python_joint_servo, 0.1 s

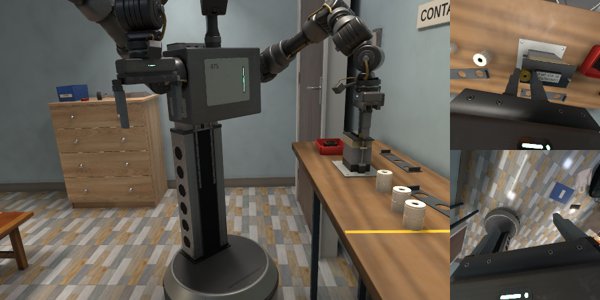R joints -23 136 20 106 -66 37 131, 447 -472 1064, 0 0 -100, 0 -100 0, 110. L joints 119 3 -133 76 -56 38 -154, 612 113 953, 0 0 -100, -68 74 0, 22. Torso joints 660. Base. Camera 1037 -747 1160, -76 60 -27, 63 78 -5
right.servo_j([-0.394, 2.371, 0.341, 1.847, -1.157, 0.641, 2.288])
right.gripper.move(0.110)
left.servo_j([2.071, 0.045, -2.323, 1.321, -0.970, 0.656, -2.685])
left.gripper.move(0.022)
torso.move(0.660)
base.move(0.000, 0.000, 0.000)

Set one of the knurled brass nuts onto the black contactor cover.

right.servo_j([-0.395, 2.372, 0.341, 1.847, -1.157, 0.641, 2.288])
left.servo_j([2.070, 0.046, -2.323, 1.317, -0.972, 0.656, -2.681])
left.gripper.move(0.032)
